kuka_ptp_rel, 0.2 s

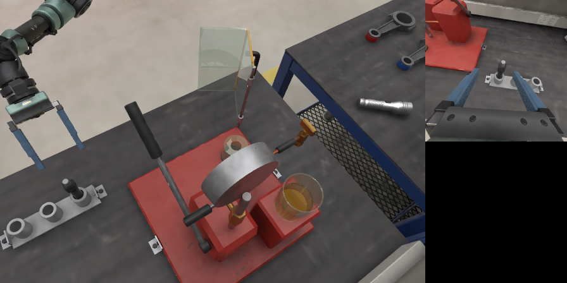R joints 131 36 -78 104 -103 69 -48, 360 -359 160, 82 4 -58, 6 -100 1, 80. Torso joints 746. Camera 777 -267 798, -37 31 -88, 54 84 7

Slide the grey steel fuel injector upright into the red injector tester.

PTP_REL {A1 -1.97, A2 -1.02, A3 0.17, A4 -3.19, A5 -1.61, A6 -3.24, A7 0.29}
